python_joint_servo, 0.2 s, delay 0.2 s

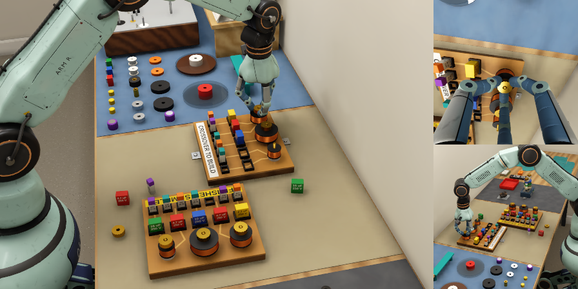R joints -20 32 82 -5 56 46, 518 194 64, 0 0 -100, 92 -40 0, 18, tips 0 -16 145, 12 8 145, -19 7 146. Torso joints 162. Base. Camera 224 -832 809, 14 77 -63, 98 -21 -5
arm.servo_j([-0.351, 0.554, 1.425, -0.080, 0.979, 0.803])
arm.gripper.move(0.018)
arm.move_thumb(0.000, -0.016, 0.145)
arm.move_index(0.012, 0.008, 0.145)
arm.move_middle(-0.019, 0.007, 0.146)
torso.move(0.162)
base.move(0.000, 0.000, 0.000)

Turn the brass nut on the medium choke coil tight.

arm.servo_j([-0.349, 0.552, 1.429, -0.077, 0.978, 0.810])
arm.gripper.move(0.026)
arm.move_thumb(0.000, -0.020, 0.146)
arm.move_index(0.016, 0.010, 0.145)
arm.move_middle(-0.022, 0.010, 0.147)
